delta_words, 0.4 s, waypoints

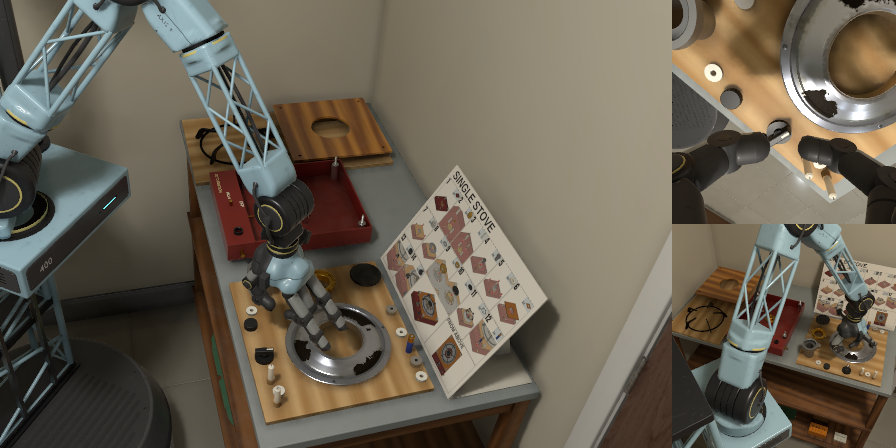R -24 1133 1027, 0 100 0, 86 0 -51, 23, tips 0 -24 158, 30 124 157, 0 22 160, -30 122 159. Base. Camera 1247, 5 65 75, 100 -8 0

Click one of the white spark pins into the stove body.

R left 7 down 12 near 88 ccw 1 open 1t500500500i500500500m500500500r500503497
